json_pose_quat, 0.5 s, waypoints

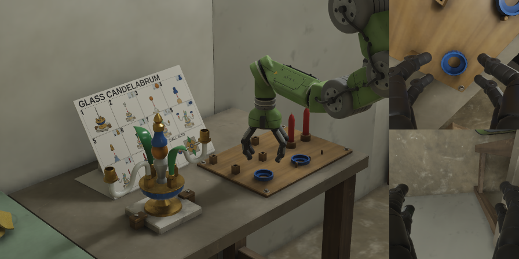R 390 -425 975, 0 0 -100, 6 100 0, 126, tips 18 -74 147, 18 74 147, -18 74 147, -18 -74 147. L 410 138 863, 0 -1 -100, -85 -53 0, 65, tips 19 41 147, 18 -40 147, -18 -41 147, -18 41 147. Base. Camera -709 1431 1692, 68 -62 -40, -68 -73 -3
{"right": {"position": [0.390, -0.425, 0.975], "rotation": [0.001, -0.028, -1.000, -0.002], "gripper": 0.126, "thumb": [0.018, -0.074, 0.147], "index": [0.018, 0.074, 0.147], "middle": [-0.018, 0.074, 0.147], "ring": [-0.018, -0.074, 0.147]}, "left": {"position": [0.410, 0.138, 0.863], "rotation": [0.003, 0.873, -0.487, 0.004], "gripper": 0.065, "thumb": [0.019, 0.041, 0.147], "index": [0.018, -0.040, 0.147], "middle": [-0.018, -0.041, 0.147], "ring": [-0.018, 0.041, 0.147]}, "base": [0.000, 0.000, 0.000]}

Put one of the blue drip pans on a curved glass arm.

{"right": {"position": [0.389, -0.424, 0.975]}, "left": {"position": [0.410, 0.138, 0.813], "rotation": [0.001, 0.873, -0.487, -0.001], "index": [0.018, -0.041, 0.147], "ring": [-0.018, 0.040, 0.147]}}
